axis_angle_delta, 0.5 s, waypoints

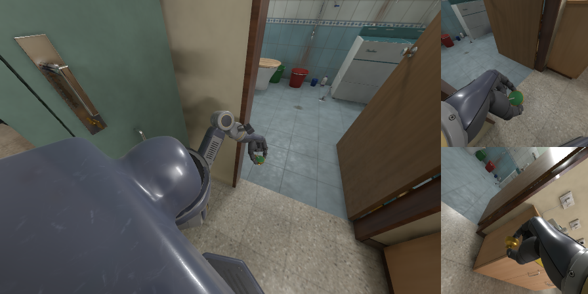R 440 -413 760, 41 -9 -91, 85 40 34, 12, tips 15 29 125, 15 66 125, 7 45 63, -10 43 56, -22 41 51. L 443 300 740, 0 -50 -87, -100 0 0, 21, tips 15 -22 124, 15 -71 126, 6 -45 62, -10 -43 56, -22 -42 51. Base. Head 55 45. Camera 79 67 1210, 40 58 -71, 82 -57 0

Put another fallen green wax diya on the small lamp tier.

right position: 0.0 0.0 5.1; gripper: 0.0; thumb: 0.1 1.4 -0.4; index: 0.2 -1.4 -0.4; middle: 0.0 0.0 0.0; ring: 0.0 0.0 0.0; little: 0.1 -0.1 0.0
left position: 0.1 0.0 5.1; gripper: 0.6; thumb: 0.1 -1.4 -0.3; index: 0.2 1.4 -0.3; middle: 0.0 0.1 0.0; ring: 0.0 0.1 0.0; little: 0.0 0.0 0.0
base: 0.0 0.0 0.0
